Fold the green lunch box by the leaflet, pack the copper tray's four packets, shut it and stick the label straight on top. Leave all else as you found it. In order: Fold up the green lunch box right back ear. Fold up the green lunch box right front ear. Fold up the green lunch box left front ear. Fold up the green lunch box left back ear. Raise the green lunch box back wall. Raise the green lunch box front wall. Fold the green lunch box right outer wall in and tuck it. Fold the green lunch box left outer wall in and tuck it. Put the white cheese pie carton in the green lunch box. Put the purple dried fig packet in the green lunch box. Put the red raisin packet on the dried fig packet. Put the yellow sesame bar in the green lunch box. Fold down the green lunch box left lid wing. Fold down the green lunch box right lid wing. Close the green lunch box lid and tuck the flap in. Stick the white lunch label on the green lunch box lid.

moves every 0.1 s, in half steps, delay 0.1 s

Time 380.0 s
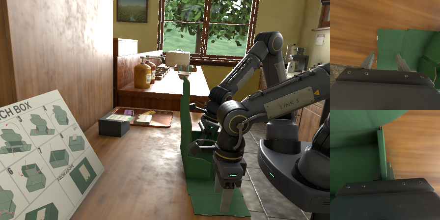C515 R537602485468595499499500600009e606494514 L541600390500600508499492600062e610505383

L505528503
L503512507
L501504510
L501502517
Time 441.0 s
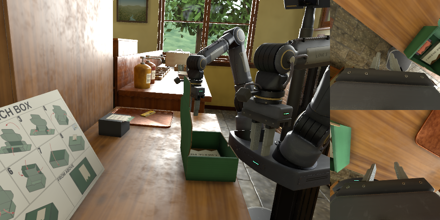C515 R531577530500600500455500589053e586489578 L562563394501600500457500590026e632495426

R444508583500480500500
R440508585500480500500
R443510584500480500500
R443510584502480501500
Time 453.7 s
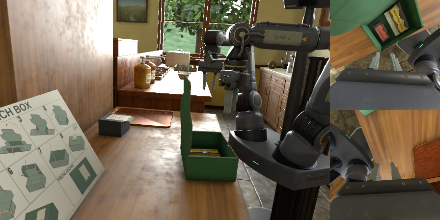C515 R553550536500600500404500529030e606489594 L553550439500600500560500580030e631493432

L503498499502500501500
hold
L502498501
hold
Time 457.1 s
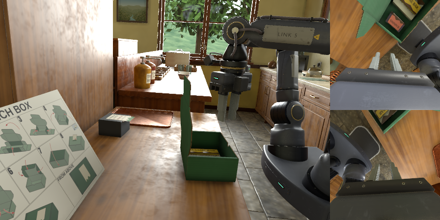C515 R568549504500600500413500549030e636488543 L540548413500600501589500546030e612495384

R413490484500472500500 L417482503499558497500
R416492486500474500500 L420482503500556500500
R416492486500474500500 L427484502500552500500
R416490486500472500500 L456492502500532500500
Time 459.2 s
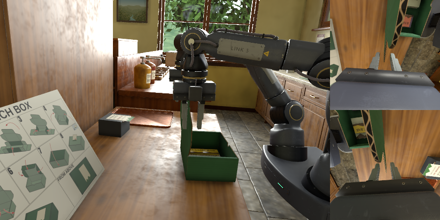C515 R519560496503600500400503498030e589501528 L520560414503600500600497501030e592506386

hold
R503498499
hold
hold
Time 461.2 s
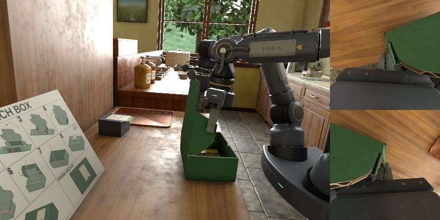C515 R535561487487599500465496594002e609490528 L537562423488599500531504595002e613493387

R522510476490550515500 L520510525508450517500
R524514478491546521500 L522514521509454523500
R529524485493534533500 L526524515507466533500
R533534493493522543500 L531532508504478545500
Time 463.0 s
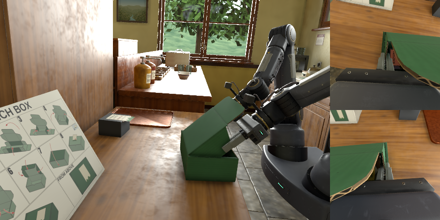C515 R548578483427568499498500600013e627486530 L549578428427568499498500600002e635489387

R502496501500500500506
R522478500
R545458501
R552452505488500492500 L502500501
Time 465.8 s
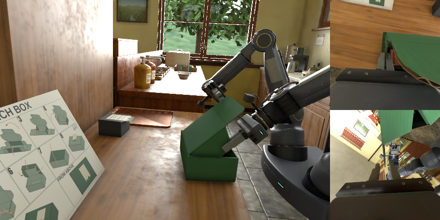C515 R558549486502500400568573501029e607491528 L549578428427568498498500600002e635488387

R502500463
R503498454
R505498460500500500471
R504500476
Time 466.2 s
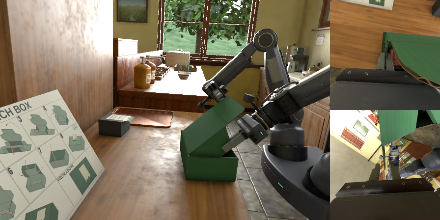C515 R558549479502500400568573501029e608491526 L549578428427568498498501600002e635488387

hold
hold
R503498499
hold
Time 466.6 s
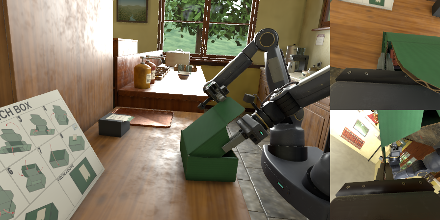C515 R558549477502500400568573501002e608490526 L549578428427568498498500600002e635488387

L501498498500500500518
hold
hold
hold
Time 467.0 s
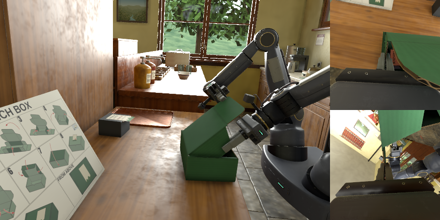C515 R558549477501500400568573501002e608490526 L549578428427568499499501600007e635488387

hold
L502500501
L506496502
L528476501
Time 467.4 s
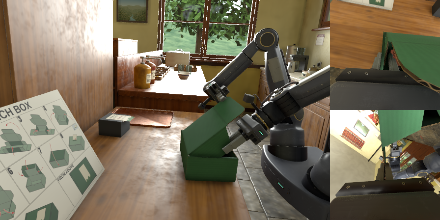C515 R558549477501500400568573501002e608490526 L549578428427568498498500600020e635488387

L548456496
L546454466500500493500
L528468435500500486500
L504482414501502479500
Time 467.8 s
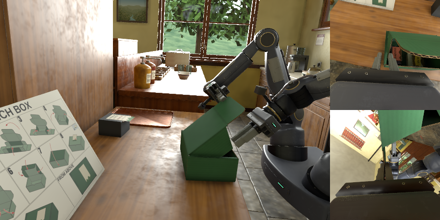C515 R558549477501500400568573501002e608490526 L557570421430572498498501600020e654490384

L486490408499506476480
L462488442495520471500
R502500501501498503500 L442484486491534466500
R507508500500498522500 L430482519489544466500
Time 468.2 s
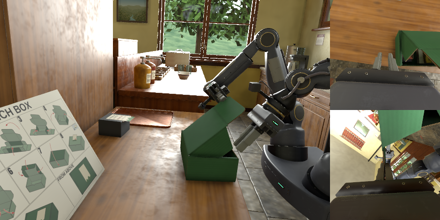C515 R558549477501500400568574501002e608490526 L549567409447585504512502599003e650490384

R513518502499498545500 L427480529489546466500
R516526501500500559500 L428480534489548469500
R514528500500500562500 L430482538489548469500
R512528500500500562500 L439490546489548473500
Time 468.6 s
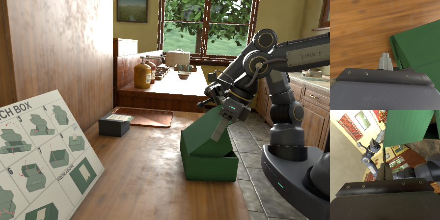C515 R561554477502500400537593500002e606491527 L534563416472595511545503589000e624489390

R509528501500500562500 L448500557489550481500
R507528500499500564500e477510495 L457508570488552485500
R504528501501502565500e477510492 L464516581488554490500
R500526500500502562500e476512496 L470524586488554492500
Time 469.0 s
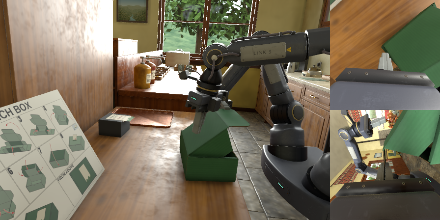C515 R562560477502500400493600500002e601493526 L524565430489599510576502565000e603494398

R497524501500502562500e477514499 L473526590489554495500
R493524500499500564500 L472528594489556495500
R490522501499500564500 L473528590491554496500
R488522500499502564500 L474532588491554496500
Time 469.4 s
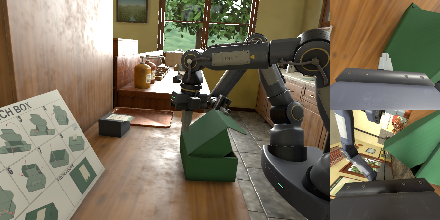C515 R560565477502500400451587499002e596497527 L517571449496600505595502530000e588502410

R487520498499502564500 L477538583491552496500
R484518499499500564500 L486556562493538496500
R484514499499500557500e477514495 L499572535497520498500
R497502498500500522500 L507580512497508501500
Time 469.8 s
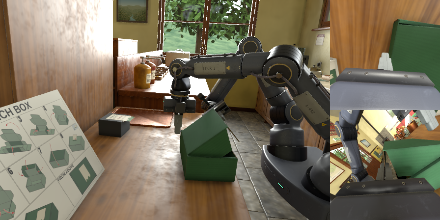C515 R557569477502500400418558498002e591500527 L514583463501600500600499503000e579511420

R513490499501500477500 L512576500
R520484499502500453500 L513558499
R520482499502500449500 L513536499
R517482499502498449500 L508516498
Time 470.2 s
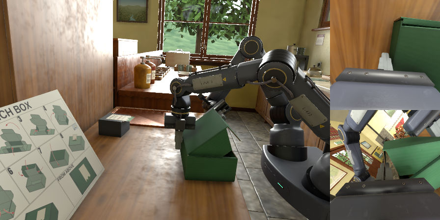C515 R559567477501500400436577499002e594498527 L516596463500600499600500502000e577513420

R514480500501498448500e518488495
R513478499502498446500e519488493
R512478500502498449520
R508486498502498468500
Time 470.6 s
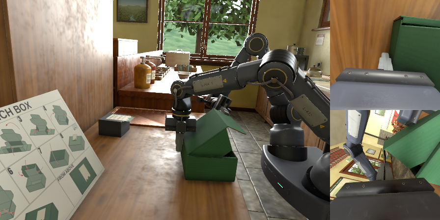C515 R562563477501500400470595500002e599495527 L516596463500600499600500502000e577513420

R505494503501498484500
R504496527500498493500
R501496553502500497483
R502490552513504506500
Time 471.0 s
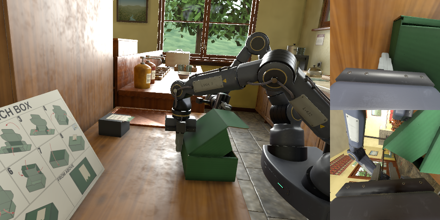C515 R562562483502500400478598500022e600494529 L516596463500600499600500502000e577513420

R504482531526506515500
R506476506537508524500
R504472493544510531500
R503472488546512532500
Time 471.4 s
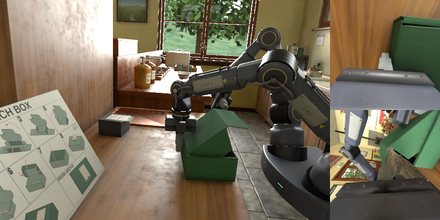C515 R562557486494524403464590525000e621488535 L516596463500600500600500502000e577513420

R502472487544512531500
R501476477541512529500
R500482464534510525500
R501492448521506516500 L503500499502500501500
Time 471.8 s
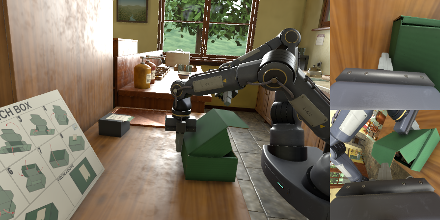C515 R562553481479548415451570552000e643490548 L516596463500600499600500502000e577513420

R501504432509504508500
R501512425
R502514427500500500500
R503508452
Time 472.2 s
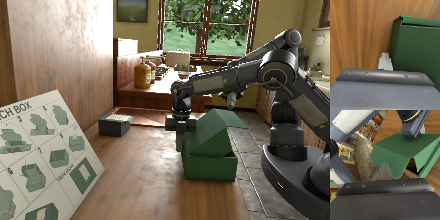C515 R562555465476551417449566555000e640489545 L517596463501600500600499502000e577513420

hold
hold
hold
R502516497498502503500
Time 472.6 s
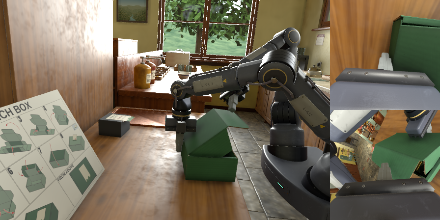C515 R562555465476551417449566555000e639488544 L517596463501600500600499502000e577513420

R501534496496506507500
R498540496493510507500
R495536497492512509500
R491534499493514510500
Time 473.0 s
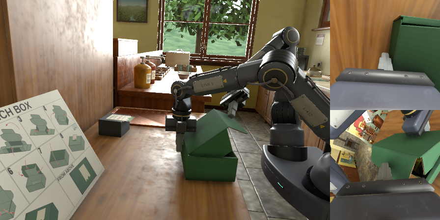C515 R562562464469545416449566555000e635487541 L517597463500600500600500502000e577513420

R491530499493514510500
R489526498492512509500
R484522499492512509500
R482522498493512510500
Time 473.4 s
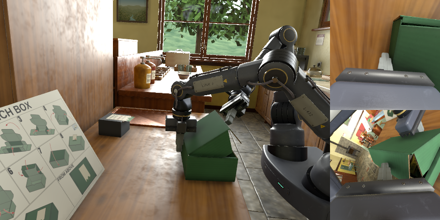C515 R559568464458538417450566555000e629487536 L517597463500600500600500502000e577513420

R481522500493512510500e460498459
R490524501496510507500e463498462 L500504500
R502528501 L500512500
R507530500 L500514500498500506500
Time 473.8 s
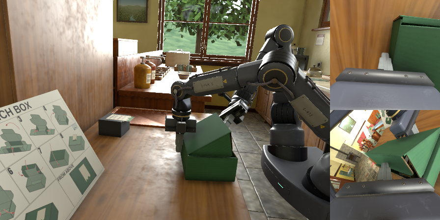C515 R558573464452533419450566556000e622486529 L516598463500600500600500502000e577514420

R507530500 L498512499500500512500
R507526500 L493504500500500519500
R509522501 L491502499501500524500
R527504506 L494498501500500519500
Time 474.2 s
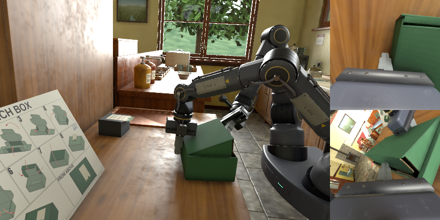C515 R559579464452533419450566556000e616487524 L514599463488599500599512502000e580511419

R541486510 L500500500
R533484507
R515492503
hold
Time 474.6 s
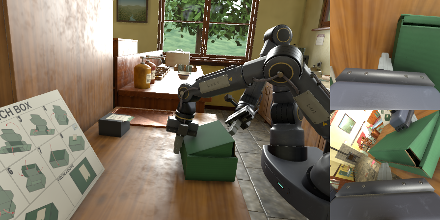C515 R565577466451533419450566557000e622487529 L514599463485599500599515502000e580510419

hold
hold
hold
R504498498
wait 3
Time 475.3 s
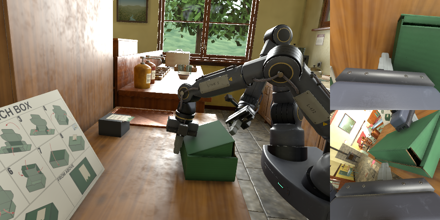C515 R565577465452533419450566557000e622487529 L514599463485599500599515502000e580510419

R513482528 L501470498499500490500
R521464556500502500536 L506434499501500479500
R515452579496508499500 L514408497501500479500
R499448585493514496500 L524404492500500486500
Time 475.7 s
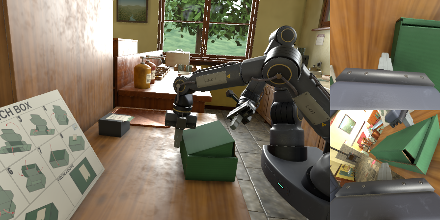C515 R568570478449531420453567557000e638488543 L516585462498600500600502502000e580510419

R487444589492518495500 L538404486498500492500
R482442591491518496500 L553410484
R480442592491520496500 L571432482
R477442590492520495500 L585458479
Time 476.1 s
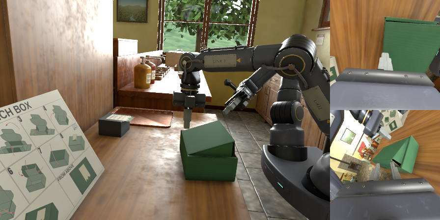C515 R564559495440528425461572558036e661496555 L526570460500600500600500502000e589501415

R469444592491524492500 L596480477
R459452585489526488500 L594496480
R439466575490530482500 L575514487
R419480562492534476500 L553528492
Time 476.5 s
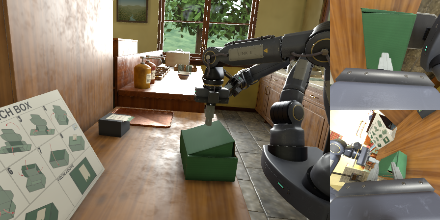C515 R555549514429529436480579558036e666497552 L545568456499600500600501502000e603493406

R406502539492536471500 L532536495
R399518520493534467500 L518538498
R397528504494534465500 L513540499
R395534496496534466500 L511540498
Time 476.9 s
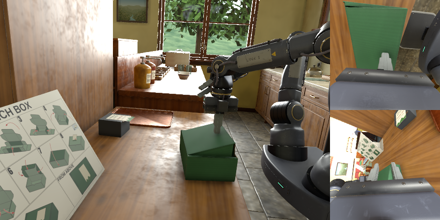C515 R534552520424544452513582555036e648490547 L549576456500600500600500502000e604493405

R397536493496532469500 L508534498
R398536491495534471500 L506528499
R399536489492538476500 L506524499
R398534491490540482500 L504520498
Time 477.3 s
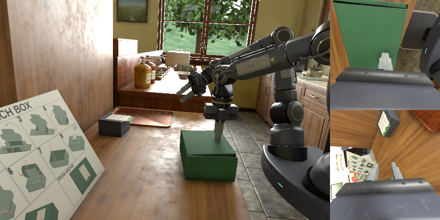C515 R509561519425560471546578542036e625488538 L550583456500600500600500502000e602493406

R405530493489542491500 L504512498
R413524494487546501500 L502498497500500500540
R427518495487546513500 L501468491500500500540
R439516498490544520500 L495442482500500500540
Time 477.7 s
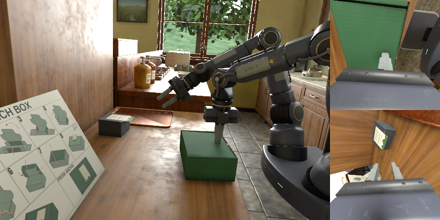C515 R493565518419557488554581521036e608491527 L550582455500600500600500502003e603493405

R448514502489542524500 L482442457500500500540
R453512503490542527500 L469458430500500500529
R456516505491540528500 L464470417
R458526499493536526500 L463472414
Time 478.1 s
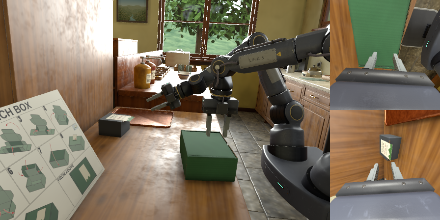C515 R482568519410542510542591500036e596498531 L545572443500600500600500502046e607492399

R466544501494524517500 L464472412
R477550502496510509500 L465474415
R491534503 L465474418
L468476422
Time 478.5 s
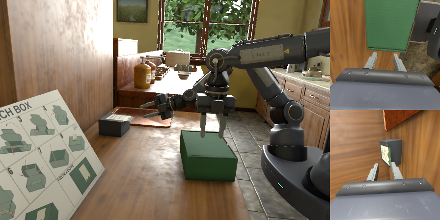C515 R476577519408534519534594493036e585505529 L536567424500600500600500502046e608493394

L482484447
L495494482
hold
hold
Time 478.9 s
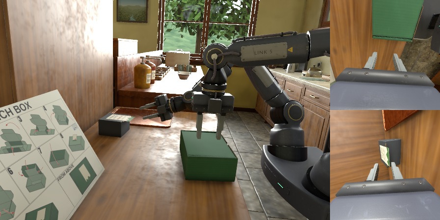C515 R476577519408534519534594493036e585505529 L534565418500600500600500502046e607494393

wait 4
L502498501
hold
hold
R487510506
R472520510
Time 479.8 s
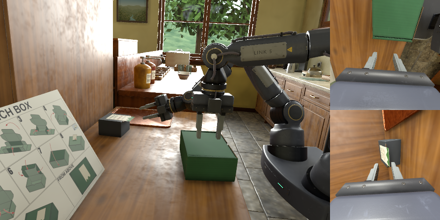C515 R476578519408534519534594493036e584506529 L534565418500600500600500502046e607494393

R465526510
R466524509
R468516508
R470510509
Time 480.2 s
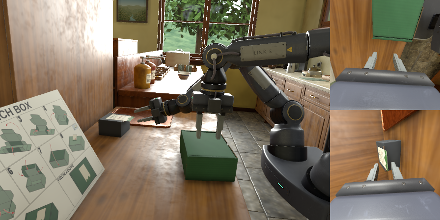C515 R468583521408534519534594493036e578512529 L534565418500600500600500502046e607494393

R472506506
R475506505
R485502505
hold
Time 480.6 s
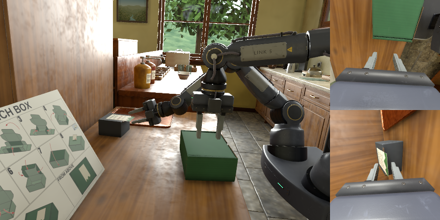C515 R462585523408534519534594493036e575515528 L534565418500600500600500502046e607494393

hold
R503498499500500500464
hold
hold
hold
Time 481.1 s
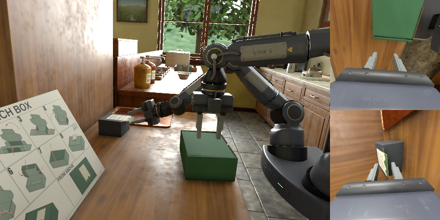C515 R462585523408535519534594493029e575515528 L534565418500600500600500502046e607494393

hold
hold
hold
hold
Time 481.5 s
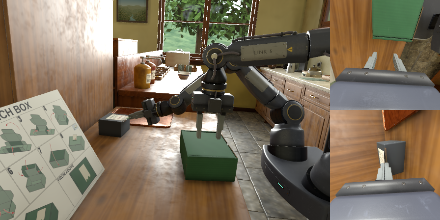C515 R462584523408533519533594493000e575515528 L534565418500600500600500502046e607494393

R504506501
R504496501
R504482501
R503468499
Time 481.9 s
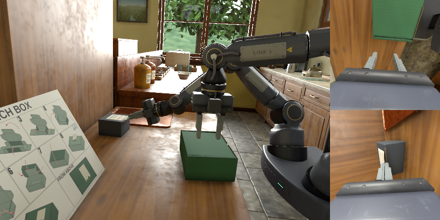C515 R461582523408534519533594493000e576514528 L534565418500600500600500502046e607494393

R506460499
R503450499
R502444501
R500438500
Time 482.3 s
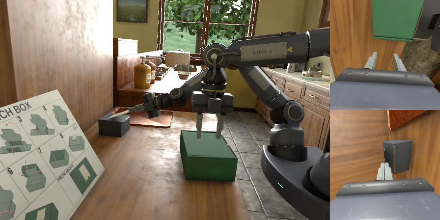C515 R462571523408535519534594493000e580509526 L534565418500600500600500502046e607494393

R502440501
R503438499
R503442499
R503462499
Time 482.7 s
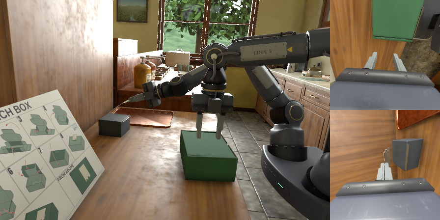C515 R462560523408535519534594493000e585504524 L534565418500600500600500502046e607494393

R502486501
hold
hold
hold
